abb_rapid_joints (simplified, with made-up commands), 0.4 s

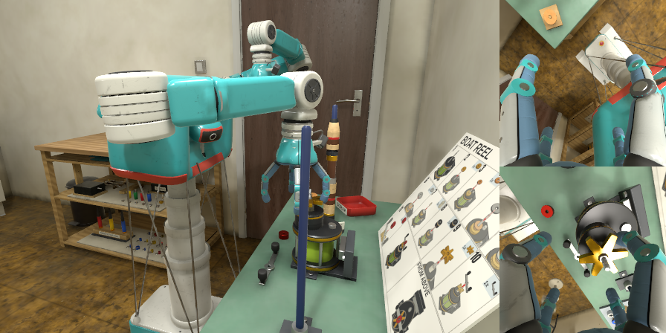R joints 75 67 -61 107 -88 94 -50, 456 -281 146, -1 -1 -100, 29 -96 1, 100, tips 0 -57 123, 58 0 123, 0 57 123, -57 0 123. L joints 107 44 -55 123 -60 100 17, 275 84 307, 0 0 -100, 0 -100 0, 126, tips 0 73 123, 73 0 123, 0 -73 123, -73 0 123. Torso joints 356. Base. Camera 560 -841 372, -33 91 -27, 94 33 -2
T_ROB_R: MoveAbsJ [74.9,66.6,-61.3,107.1,-87.7,93.5,-50.3], v10, fine, tool0;
T_ROB_R: g_MoveTo 100.2;
T_ROB_R: Set_thumb [0.0,-57.0,123.4];
T_ROB_R: Set_index [57.8,0.0,122.6];
T_ROB_R: Set_middle [0.0,56.6,122.9];
T_ROB_R: Set_ring [-56.6,0.0,122.9];
T_ROB_L: MoveAbsJ [106.6,44.1,-54.6,122.6,-60.1,99.6,17.2], v10, fine, tool0;
T_ROB_L: g_MoveTo 126.1;
T_ROB_L: Set_thumb [0.0,72.7,123.1];
T_ROB_L: Set_index [72.8,0.0,123.1];
T_ROB_L: Set_middle [0.0,-72.8,123.1];
T_ROB_L: Set_ring [-72.8,0.0,123.1];
Set_torso [355.7];
Set_base [0.0,0.0,0.0];

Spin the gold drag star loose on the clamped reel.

T_ROB_R: MoveAbsJ [75.1,66.5,-61.3,108.5,-87.5,93.6,-49.0], v20, fine, tool0;
T_ROB_R: g_MoveTo 100.7;
T_ROB_R: Set_thumb [0.0,-57.2,123.4];
T_ROB_R: Set_index [58.6,0.0,123.4];
T_ROB_R: Set_middle [0.0,56.9,122.9];
T_ROB_R: Set_ring [-57.0,0.0,122.9];
T_ROB_L: MoveAbsJ [106.6,44.1,-54.5,122.7,-60.1,99.5,17.3], v10, fine, tool0;
